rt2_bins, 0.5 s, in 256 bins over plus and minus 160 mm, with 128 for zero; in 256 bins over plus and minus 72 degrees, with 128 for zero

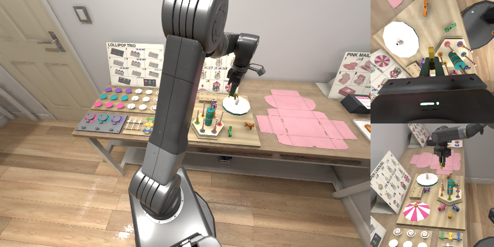R 349 -475 227, 0 0 -100, -60 80 0, 12. Camera -98 -32 685, 59 -24 -77, -38 -92 0

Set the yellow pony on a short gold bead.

0 174 194 123 128 128 200 234
